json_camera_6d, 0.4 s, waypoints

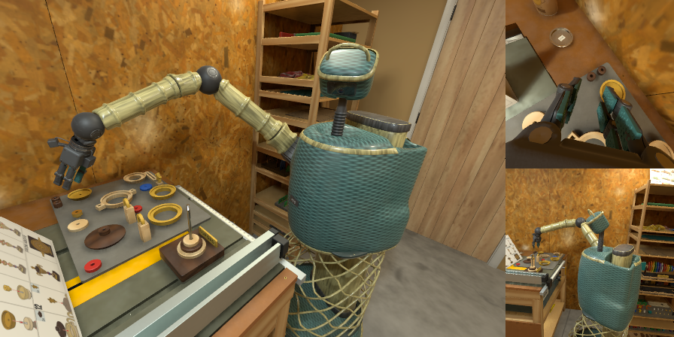R -645 38 800, -57 74 37, 5 -42 91, 40. Base. Camera 1401, 4 -91 -41
{"arm": {"position": [-0.645, 0.038, 0.800], "rotation": [-0.822, -0.533, -0.200, 0.049, -0.417, 0.908], "gripper": 0.040}, "base": [0.000, 0.000, 0.000]}

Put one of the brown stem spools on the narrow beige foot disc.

{"arm": {"position": [-0.759, 0.060, 0.849], "rotation": [-0.794, -0.605, -0.068, 0.230, -0.401, 0.887], "gripper": 0.040}, "base": [0.000, 0.000, 0.000]}
